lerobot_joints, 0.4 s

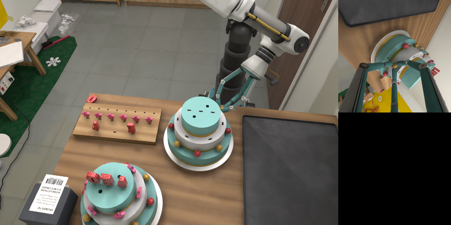R joints 109 -4 -119 109 -108 97 -34, 466 -19 942, 58 -46 -68, 58 -36 73, 12, tips 0 -12 199, 11 6 198, -11 6 199. Torso joints 369. Base. Camera 1036 -24 1638, -58 -19 -79, -27 96 -4
{"j1.pos": 108.8, "j2.pos": -3.6, "j3.pos": -119.2, "j4.pos": 109.1, "j5.pos": -107.5, "j6.pos": 97.4, "j7.pos": -34.0, "grip.pos": 7, "thumb_x.pos": 0.0, "thumb_y.pos": -12.3, "thumb_z.pos": 198.6, "index_x.pos": 11.1, "index_y.pos": 6.2, "index_z.pos": 198.3, "middle_x.pos": -11.1, "middle_y.pos": 5.8, "middle_z.pos": 199.3, "t1.pos": 368.7, "forward.pos": 0.0, "left.pos": 0.0, "turn_left.pos": 0.0}

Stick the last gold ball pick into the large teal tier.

{"j1.pos": 108.3, "j2.pos": -3.6, "j3.pos": -119.9, "j4.pos": 109.0, "j5.pos": -108.2, "j6.pos": 97.2, "j7.pos": -33.8, "grip.pos": 0, "thumb_x.pos": 0.0, "thumb_y.pos": -4.6, "thumb_z.pos": 196.2, "index_x.pos": 2.2, "index_y.pos": 0.7, "index_z.pos": 195.1, "middle_x.pos": -0.9, "middle_y.pos": -1.6, "middle_z.pos": 195.3, "t1.pos": 368.7, "forward.pos": 0.0, "left.pos": -0.1, "turn_left.pos": 0.0}
